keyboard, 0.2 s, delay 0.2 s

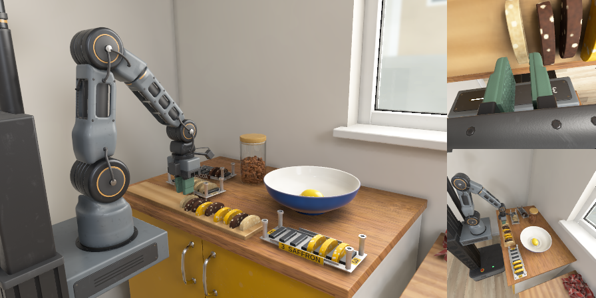R -135 390 1055, 0 100 -1, 75 0 -66, 19. Base. Camera 1362, -1 24 97, 100 3 0

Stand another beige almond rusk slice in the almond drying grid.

> d3 f13 w4
